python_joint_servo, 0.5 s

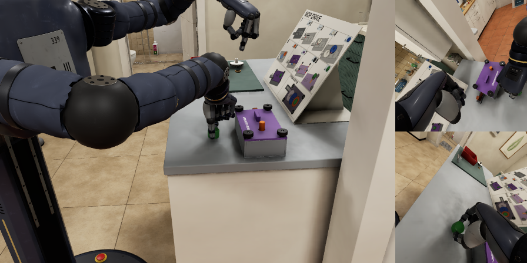R joints 82 0 -94 84 93 -50 -18, 414 204 907, 0 0 -100, -15 99 0, 11, tips 18 29 124, 16 66 125, 6 45 63, -10 43 56, -22 42 50. L joints 69 83 -43 123 85 -81 28, 451 343 1102, 0 0 -100, -98 20 0, 0, tips 21 -44 80, 17 -48 125, 6 -44 74, -10 -40 66, -22 -39 59. Torso joints 675. Base. Camera 655 -510 1286, -34 83 -45, 93 35 -4
right.servo_j([1.433, -0.006, -1.635, 1.465, 1.628, -0.872, -0.322])
right.gripper.move(0.011)
right.move_thumb(0.018, 0.029, 0.124)
right.move_index(0.016, 0.066, 0.125)
right.move_middle(0.006, 0.045, 0.063)
right.move_ring(-0.010, 0.043, 0.056)
right.move_little(-0.022, 0.042, 0.050)
left.servo_j([1.204, 1.445, -0.743, 2.142, 1.484, -1.412, 0.483])
left.gripper.move(0.000)
left.move_thumb(0.021, -0.044, 0.080)
left.move_index(0.017, -0.048, 0.125)
left.move_middle(0.006, -0.044, 0.074)
left.move_ring(-0.010, -0.040, 0.066)
left.move_little(-0.022, -0.039, 0.059)
torso.move(0.675)
base.move(0.000, 0.000, 0.000)

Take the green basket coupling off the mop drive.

right.servo_j([1.413, -0.011, -1.644, 1.451, 1.617, -0.861, -0.333])
right.gripper.move(0.000)
right.move_thumb(0.020, 0.055, 0.114)
right.move_index(0.020, 0.040, 0.115)
right.move_ring(-0.010, 0.043, 0.055)
right.move_little(-0.021, 0.041, 0.051)
left.servo_j([1.203, 1.444, -0.744, 2.141, 1.484, -1.412, 0.482])
left.move_thumb(0.022, -0.044, 0.080)
left.move_index(0.017, -0.049, 0.125)
left.move_little(-0.021, -0.039, 0.059)
